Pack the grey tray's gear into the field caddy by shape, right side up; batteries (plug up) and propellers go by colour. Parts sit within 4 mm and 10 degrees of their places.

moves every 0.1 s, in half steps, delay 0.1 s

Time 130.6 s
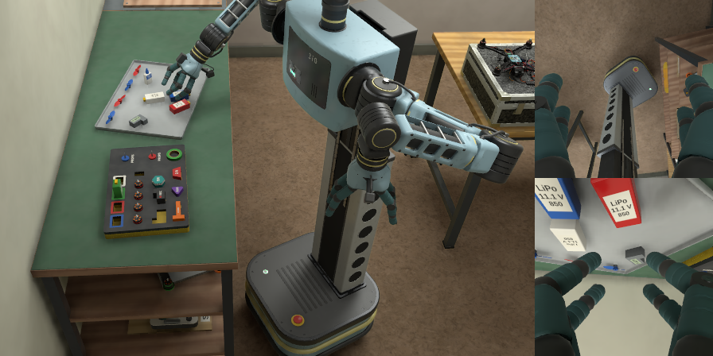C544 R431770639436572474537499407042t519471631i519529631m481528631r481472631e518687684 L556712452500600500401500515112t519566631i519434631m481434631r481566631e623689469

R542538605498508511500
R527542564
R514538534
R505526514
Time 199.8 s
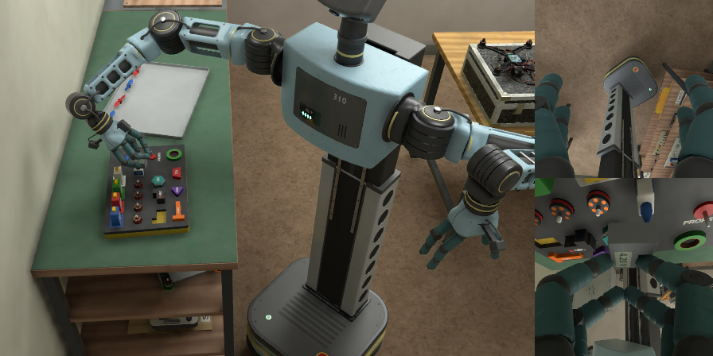C544 R422765545565576500500500600019t518483630i519518631m481507627r481494626e441692591 L601712425500600500402500480112t519566631i519434631m481434631r481566631e659689464

R525498434500404500500
R526498433498404501500
R527500434498404501500
R529500436500404500500
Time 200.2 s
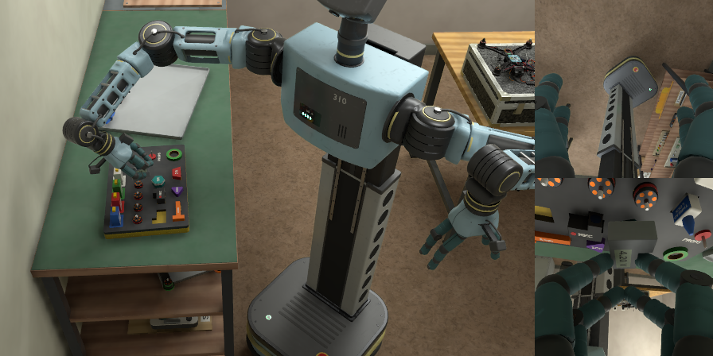C544 R425764535557576531452500588019t518483630i519518631m481507627r481494626e437692576 L601712425500600500402500480112t519566631i519434631m481434631r481566631e659689464

R531502437500404500500
R532506438500404500500
R535510439500406500500
R536516440498406501500t500510497i500483493r500503499e505492423
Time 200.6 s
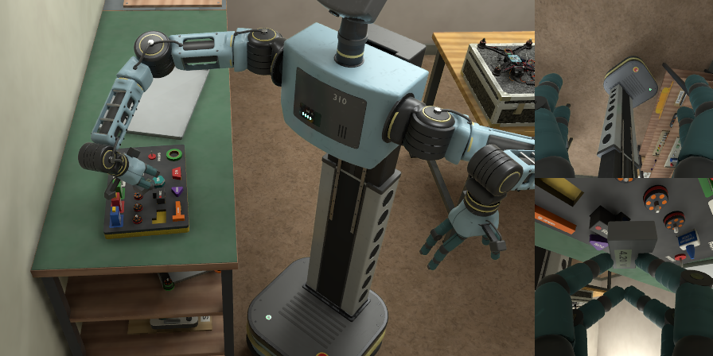C544 R429765526535576554416500554019t518483630i519518631m481507627r481494626e436692563 L601712424500600500402500480112t519566631i519434631m481434631r481566631e659689464

R539522444498406501500e507496427
R538528449498414501500
R533536457500424500500
R526540467500442500500
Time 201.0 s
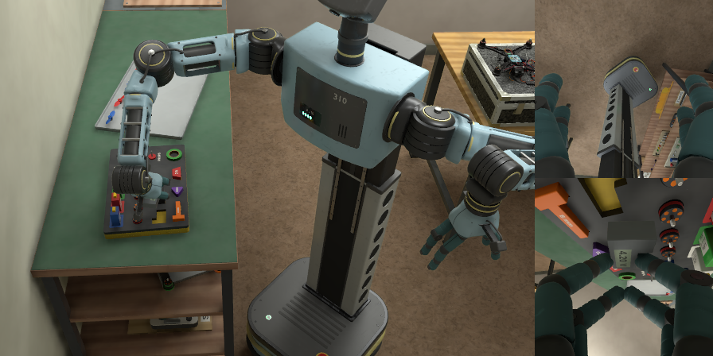C544 R434768518505577564400500509019t518483630i519518631m481507627r481494627e437691552 L601713424500600500402500479112t519566631i519434631m481434631r481566631e659688464

R517542479500462500500
R510536490
R503526498497490500500
hold
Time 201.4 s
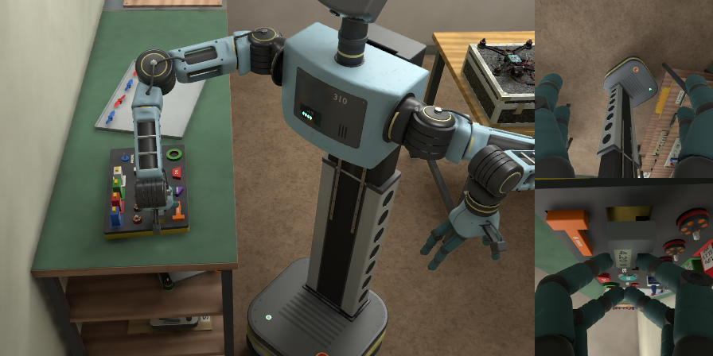C544 R436774514492576564401500488019t518483630i519518631m481507627r481494627e438694545 L601713424500600500402500480112t519566631i519434631m481434631r481566631e659688464

hold
hold
R501500502500500500500
R501500502
hold
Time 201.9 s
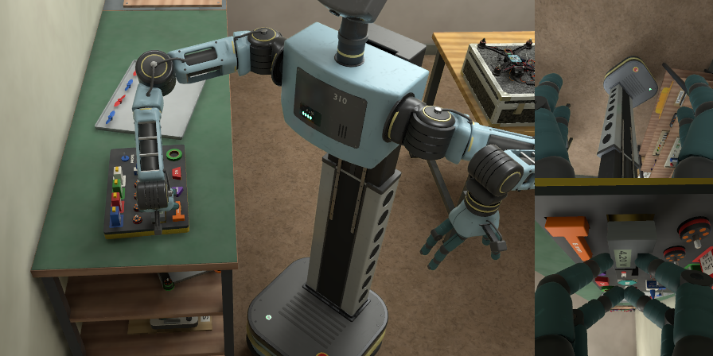C544 R436776514491577563401500486019t518483630i519518631m481507627r481494627e438694545 L601712424500600500402500480112t519566631i519434631m481434631r481566631e659688464

hold
R501500504496500501500
R501502504490500500500
R501504504486500500500
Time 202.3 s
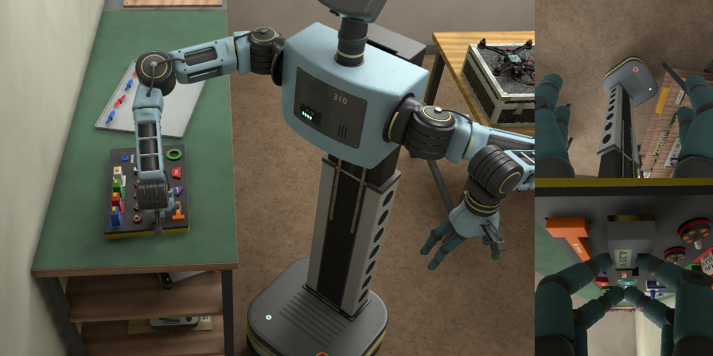C544 R436776514491577563401500486019t518483630i519518631m481507627r481494627e438694545 L601713424500600500402500480112t519566631i519434631m481434631r481566631e659688464

R502504506484502499500
R501506504
R501508504
R500512503497500500500
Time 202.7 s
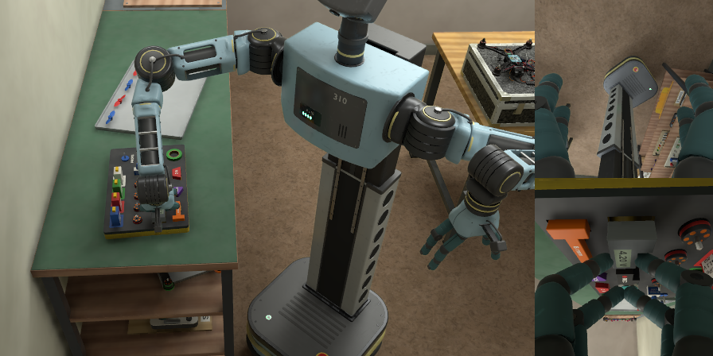C544 R436777515492581558401499487019t518483630i519518631m481507627r481494627e437694549 L601712424500600500402500480112t519566631i519434631m481434631r481566631e659688464

R500512503
R500512503
R500512503
hold
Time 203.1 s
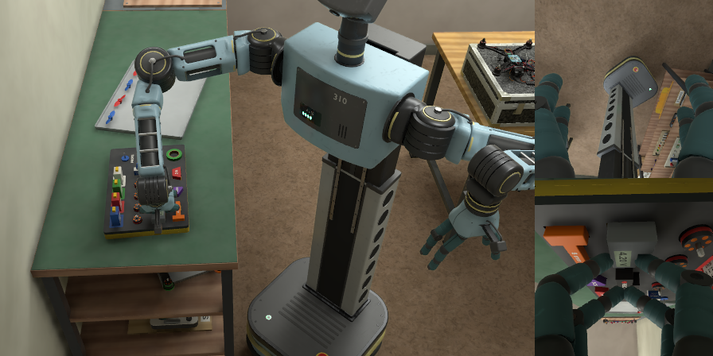C544 R436778515492582557401499487019t518483630i519518631m481507627r481494627e437694549 L601713424500600500402500480112t519566631i519434631m481434631r481566631e659688464

R501506502
hold
hold
hold
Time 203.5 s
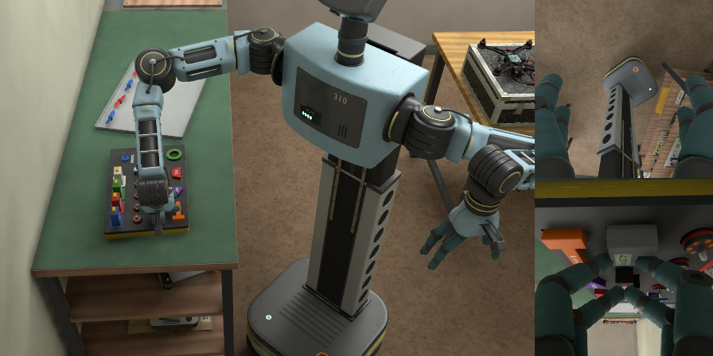C544 R436780515492582557401499487019t518483630i519518631m481507627r481494627e438695549 L601712424500600500402500480112t519566631i519434631m481434631r481566631e659688464

R501486502
R501474502
R501474502
hold
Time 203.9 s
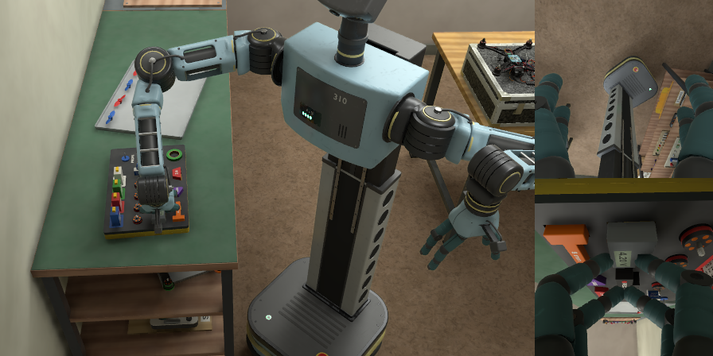C544 R436778514492582557401499487019t518483630i519518631m481507627r481494627e437694549 L601713424500600500402500480112t519566631i519434631m481434631r481566631e659688464

hold
R500496503
hold
hold
hold
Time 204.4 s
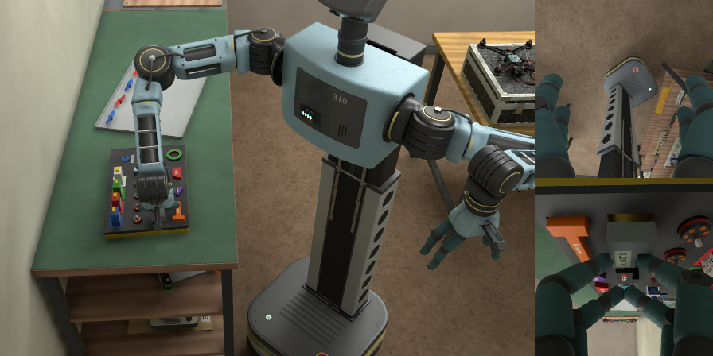C544 R436776515492582557401499487019t518483630i519518631m481507627r481494627e437693550 L601712424500600500402500480112t519566631i519434631m481434631r481566631e659688464

hold
R501498504
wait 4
R501500502503500500500
R503502500510500503500
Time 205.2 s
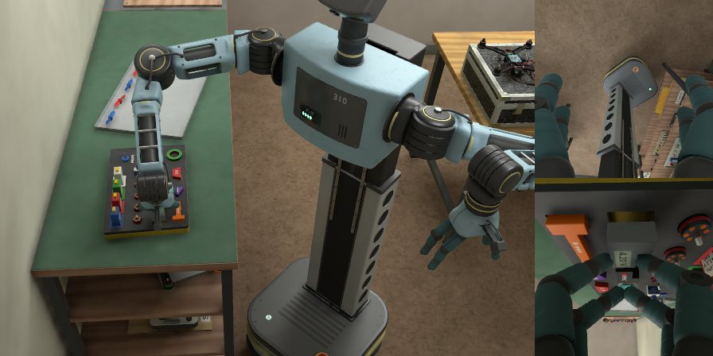C544 R436776515492582557401499487019t518483630i519518631m481507627r481494627e437693550 L601712424500600500402500480112t519566631i519434631m481434631r481566631e659688464

R502504499512500504500
R502508499
R501510502
R501512502
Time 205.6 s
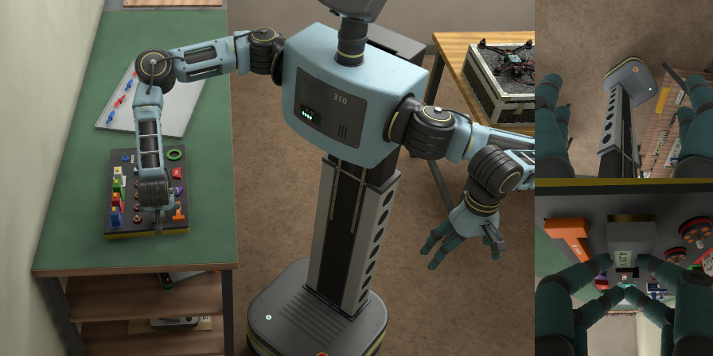C544 R436777515491578561401498487019t518483630i519518631m481507627r481494627e438694547 L601713424500600500402500480112t519566631i519434631m481434631r481566631e659688464

R500514503
R501514502
R501512502
hold
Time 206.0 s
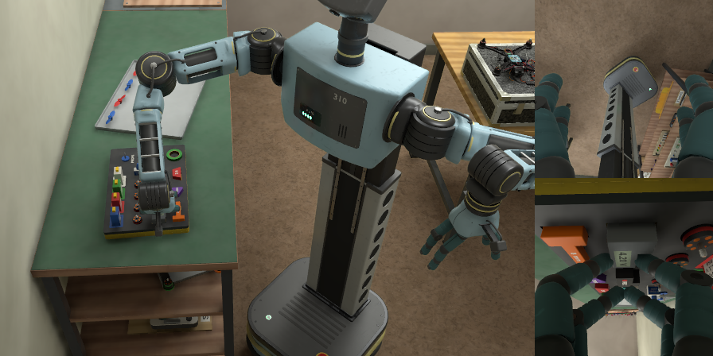C544 R436779515491578562401498487019t518483630i519518631m481507627r481494627e438695546 L601712424500600500402500480112t519566631i519434631m481434631r481566631e659688464

hold
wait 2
R500500503t500507498i500487495m500498499
R500502503t500502500i500495499m500499500r500501500
Rt500499500i500501500m500501500r500499500
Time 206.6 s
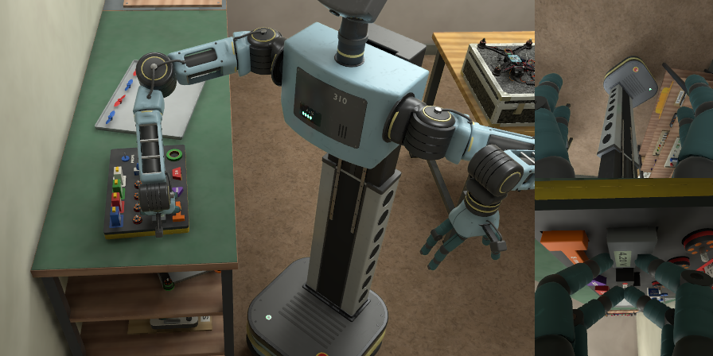C544 R436779515491578562401498487019t518483630i519518631m481507627r481494627e438696546 L601712424500600500402500480112t519566631i519434631m481434631r481566631e659688464

R500500503t500497500i500503500m500503500r500497500
R500486503t500496499i500504499m500505500r500495500
R500470503m500504500
R501448502t500499500i500502500m500507502r500492502
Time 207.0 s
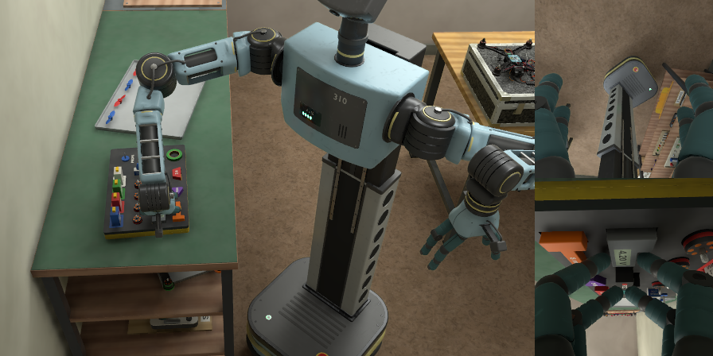C544 R436779515491578562401498487025t518479631i519521631m481509627r481491627e438696546 L601713424500600500402500480112t519566631i519434631m481434631r481566631e659688464

R501432502t500499501m500509503r500491503
R501428502m500509503r500491503
R501436504m500507502r500493502
R501456504
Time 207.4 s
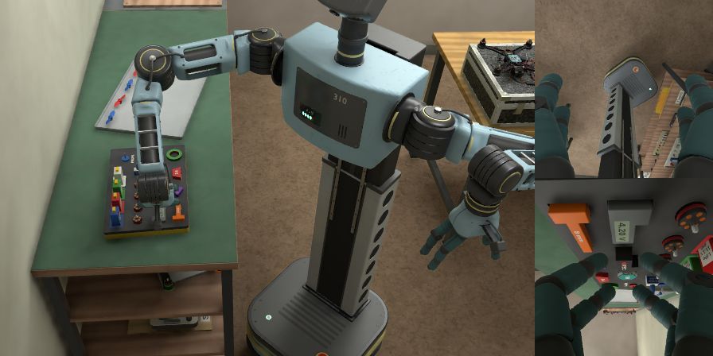C544 R436771515490579561401498487029t518477631i519523631m481518629r481482629e437692549 L601713424500600500402500480112t519566631i519434631m481434631r481566631e659688464

Rm500503501r500497501
hold
hold
hold
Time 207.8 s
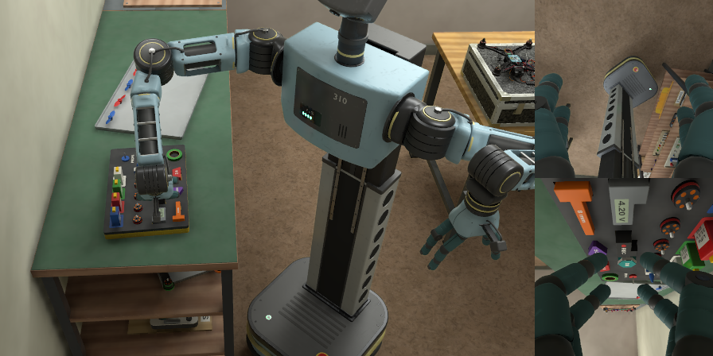C544 R436766515490578561401498487030t518477631i519523631m481522631r481478631e437690550 L601712424500600500402500480112t519566631i519434631m481434631r481566631e659688464

hold
B498498500
B493493500
B485486500
R500498507 B477478500
